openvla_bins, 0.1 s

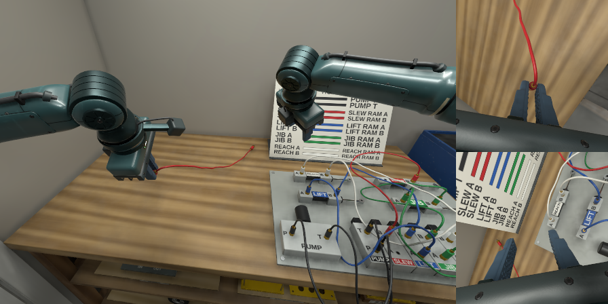R 192 -62 530, 32 41 85, 45 73 -52, 50. L -171 43 440, 0 53 85, 1 85 -53, 11. Base. Head 0 34. Camera 1343, 0 -83 -56

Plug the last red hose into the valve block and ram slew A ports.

128 128 128 128 128 128 116 128 128 128 128 128 128 0 129 121 137 128 128
